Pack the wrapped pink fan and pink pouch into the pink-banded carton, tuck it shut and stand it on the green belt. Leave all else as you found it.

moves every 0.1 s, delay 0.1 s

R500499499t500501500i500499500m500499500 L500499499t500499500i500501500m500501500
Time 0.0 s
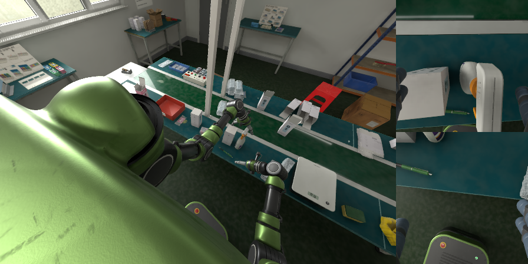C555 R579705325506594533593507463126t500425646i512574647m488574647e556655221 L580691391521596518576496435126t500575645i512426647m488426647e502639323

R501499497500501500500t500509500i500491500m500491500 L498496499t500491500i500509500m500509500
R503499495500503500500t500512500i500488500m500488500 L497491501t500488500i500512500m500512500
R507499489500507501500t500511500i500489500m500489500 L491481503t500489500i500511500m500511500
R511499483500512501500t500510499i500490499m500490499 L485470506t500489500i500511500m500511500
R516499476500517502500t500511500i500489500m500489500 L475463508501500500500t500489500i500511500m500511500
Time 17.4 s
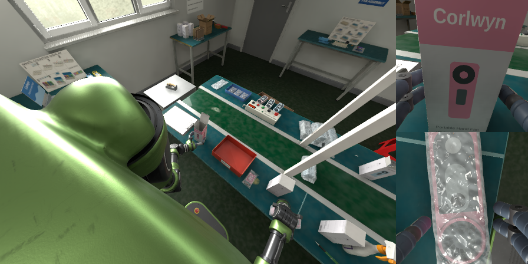C555 R619728262527595486453500412075t500453646i512546647m488545647e539657192 L503720394553517583584500446083t500551646i512450647m488450647e467657290

L502500503
L504500505
L505500507
L505501507
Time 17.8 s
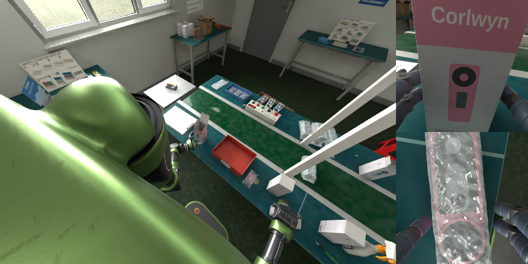C555 R619728262527595486453500412075t500453646i512546647m488545647e539657192 L504720396553517583584500446083t500551646i512450647m488450647e467657292

L505501506
L503500504
hold
hold
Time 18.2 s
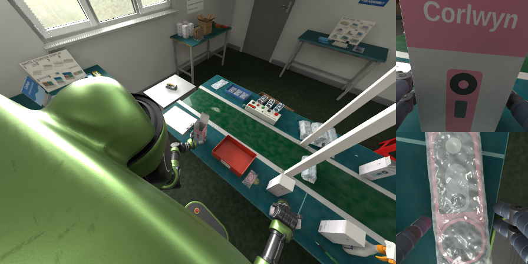C555 R619728262527595486453500412075t500453646i512546647m488545647e539657192 L505720398553517583584500446083t500551646i512450647m488450647e467656294

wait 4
L501500499
hold
hold
L500499499
hold
hold
R500499500500499500500t500504500i500496500m500495500
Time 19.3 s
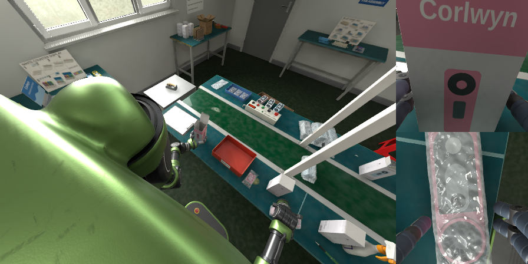C555 R619728262527595486453500412075t500453646i512546647m488545647e539657192 L506721398553517583584500446083t500551646i512450647m488450647e468656295

R499500500
Rt500505500i500495500
Rt500505500i500495500m500495500
Rt500505500i500495500m500495500
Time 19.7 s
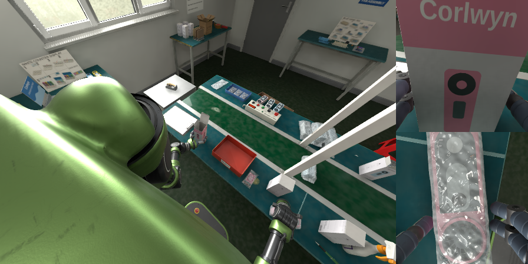C555 R619728262527595486454500411067t500458646i512542647m488541647e539657192 L506721398553517583584500446083t500551646i512450647m488450647e467656295

Rt500505500i500495500m500495500
Rt500505500i500495500m500495500
Rt500505500i500495500m500495500
R500499499t500505500i500495500m500495500
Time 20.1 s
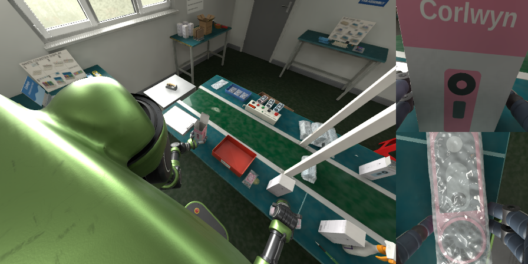C555 R619729262527595486454500411056t500463646i512536647m488535647e539657192 L506721398553517583584500446083t500551646i512450647m488450647e468656294

Rt500500499i500495500m500500499 Lt500495500i500504500m500504500
Rt500507499i500495499m500495499 L499498499
Rt500518495i500487497m500486497 L498498499i500504500m500504500
Rt500528492i500480495m500479495 Lt500495500i500504500m500504500
Rt500528491i500479495m500478495 Lt500495500i500504500m500504500
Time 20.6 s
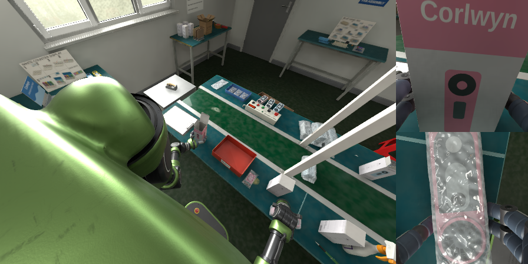C555 R619728262527595486454500411052t500465645i512534647m488534647e539657192 L506720398553517583584500446076t500547646i512454647m488454647e467656294

Rt500528491i500478494m500477494 Lt500495500i500505500m500505500
Rt500527492 Lt500495500i500505500m500505500
Lt500500499i500505500m500505500
Lt500498500i500501500m500501500
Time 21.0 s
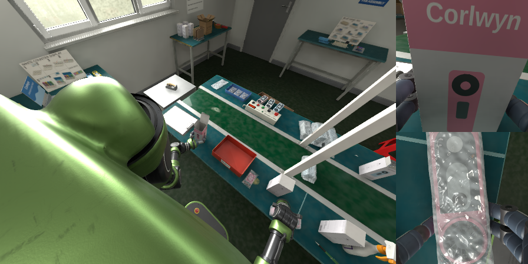C555 R619728262527595486454500411051t500466645i512534647m488534646e539657192 L505720398553517583584500446067t500542646i512458647m488458647e467656294

Lt500494499i500503499m500503499
Lt500491499i500503499m500503499
Li500505499m500505499
Li500506500m500506500
Lt500493500
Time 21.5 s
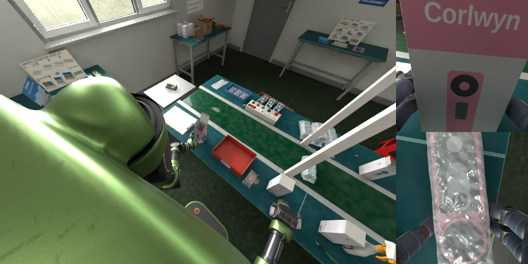C555 R619728262527595486454500411051t500466645i512534647m488534646e539657192 L505720398553517583584500446065t500541645i512458646m488458646e467656294

hold
R499498499 L500497499
R499495499 L499494499
R497488497 L498487497
R495480495 L495478494
R490472494500498500500 L496472491501501501500
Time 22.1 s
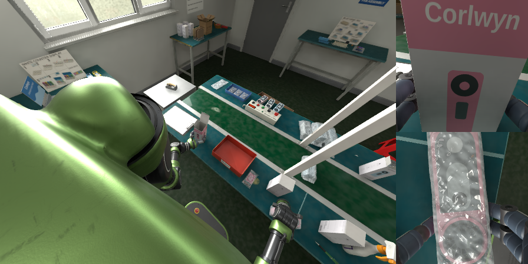C555 R619727262527595486454500411051t500466645i512534647m488534646e539657192 L505719397553517583584500446065t500541645i512458647m488458647e467657293

R485466494500496500500 L498468489503503501500
R478466497499491501500 L505471490506505502500
R473468502499487501500 L513476492510508503500
R469473508499482502500 L521484494512509504500
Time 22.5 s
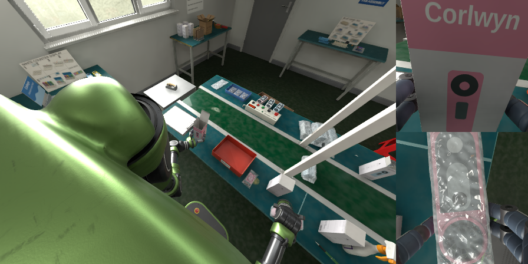C555 R615718261527595487457500410051t500466645i512534647m488534646e535656188 L505710395555516582583502444065t500541645i512458647m488458647e468658285

R467476513499479502500 L526488496514511505500
R465479516499477502500 L529491496515512505500
R464480517499477502500 L530492496516512505500
R464481517499477503500 L530493495516513505500
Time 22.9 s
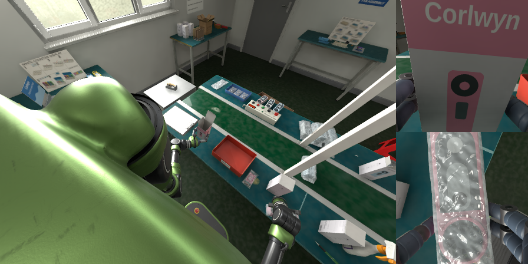C555 R605710265528596491477498403051t500466645i512534647m488534646e534655183 L512705393563508577576515436065t500541645i512458647m488458647e469657286

R464480516499477503500 L529493494516512505500
R464480517499477503500 L528493493516513505500
R464480517499476503500 L527493492515512506500
R464480517499476503500 L526492492515512506500
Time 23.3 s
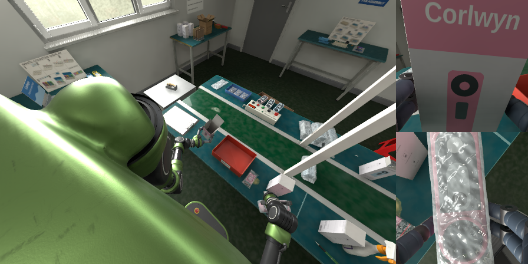C555 R593704270527596497503496400051t500466645i512534647m488534646e535655180 L522703391573499568565530431065t500541645i512458647m488458647e469657290

R465480517499476503500 L526492491515512506500
R464480517499477503500 L525493490515513505500
R464480517499477503500 L524492490516513505500
R464480517500477503500 L523492489516513505500
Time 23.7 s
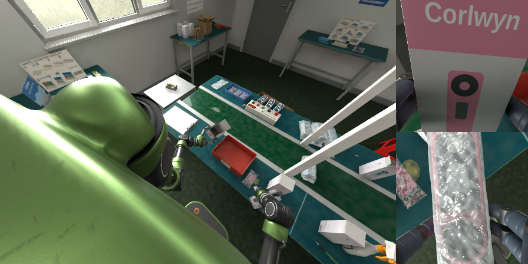C555 R582698276524597502529495404051t500466645i512534647m488534646e538655181 L531701389582493557553546429065t500541645i512458647m488458647e470657293

R465480517500477503500 L522492488516512506500
R465480517499477503500 L522492487515512506500
R465480517499477503500 L521492487515512506500
R464480517499476503500 L521492486515512505500
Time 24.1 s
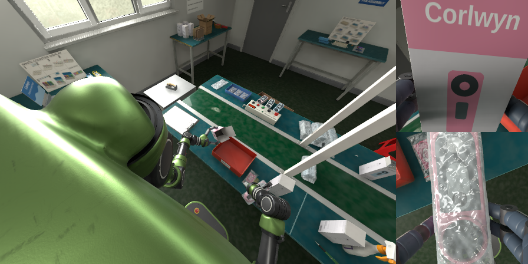C555 R571692282520598507552496415051t500466645i512534647m488534646e541656184 L538699385589489544541561432065t500541645i512458647m488458647e471656295

R464480517499476503500 L520492485515512505500
R464480517499476503500 L519492484516512505500
R465480517499477503500 L517491483516512505500
R465481517499477503500 L516491482516513505500
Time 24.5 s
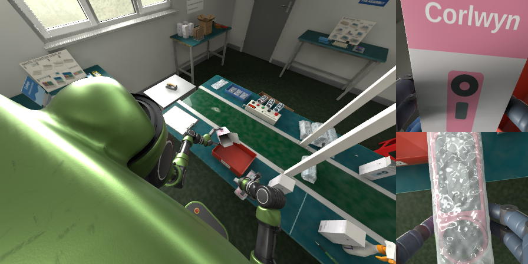C555 R559686288515598510573496431051t500466645i512534647m488534646e545657190 L545697380595488530528574439065t500541645i512458647m488458647e472656296

R465480517500477503500 L516491481515513506500
R466481516500478503500 L516492480515512506500
R469482515500480503500 L515492480515512505500
R475486512499483502500 L514492479516512505500
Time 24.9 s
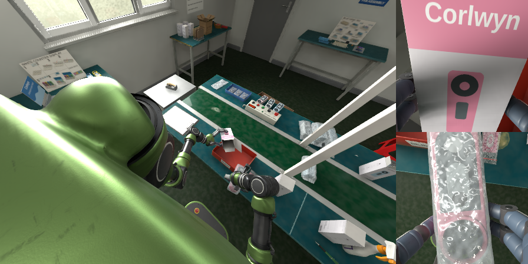C555 R548680294509599513588498452051t500466645i512534647m488534646e547658200 L550694374599490514516585450065t500541645i512458647m488458647e473656296

R482489508499487502500 L513491478516512505500
R489493504 L512491477516512505500
L512491476515512505500
R497498499 L511491476515512505500
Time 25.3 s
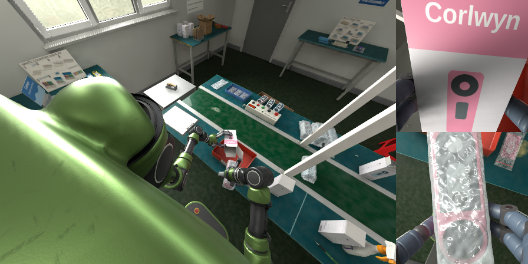C555 R541676298505599513594500467051t500466645i512534647m488534646e548657207 L555692367600495500505593464065t500541645i512458647m488458647e474656293

L510492478514511505500
L508493482511509504500
R500499499 L506495486508507503500
L504496491505504502500
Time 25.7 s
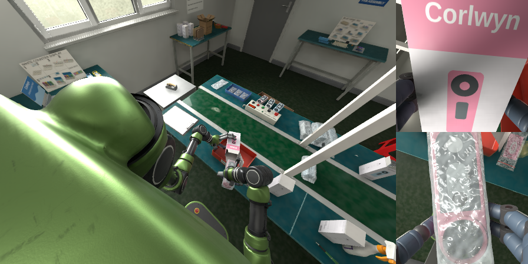C555 R540676298504599512595500467051t500466645i512534647m488534646e548657207 L558690360599501487496598479065t500541645i512458647m488458647e474657291

hold
hold
hold
R500499499
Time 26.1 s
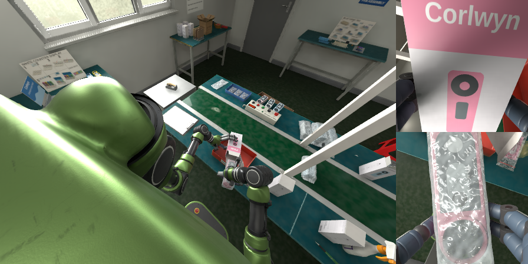C555 R540676298504599512594500467051t500466645i512534647m488534646e548657207 L559689358599503484494598483065t500541645i512458647m488458647e474657290

R500498500501500499500
R501498503502500499500
R502498507503500498500
R504498511
R505499515503500498500
R506500519
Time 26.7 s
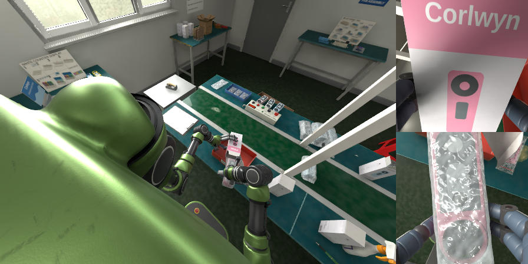C555 R541676300506599514594499467051t500466645i512534647m488534646e548657208 L559689358599503484494598483065t500541645i512458647m488458647e474657291

R507501522
R508503523t500526493i500477493
R508503525
R508505525
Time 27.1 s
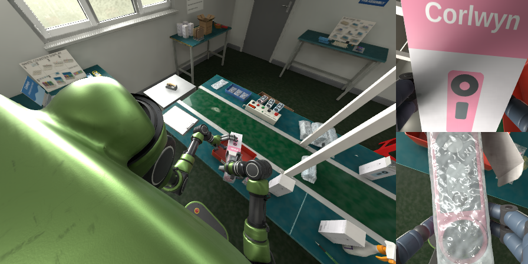C555 R543676307507598516594499467051t500466645i512534647m488534646e548657214 L559689358599503484494598483065t500541645i512458647m488458647e474657290

R509505527
R509506528
R510506529
R510505529
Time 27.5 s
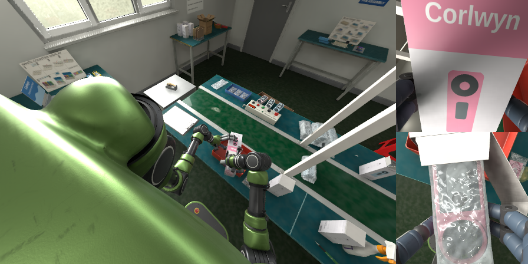C555 R546678316507599516594499467051t500466645i512534646m488534646e550655221 L559689358599503484494598483065t500541645i512458647m488458647e474657290

R509505527
R508505523
R506504518
R504502512
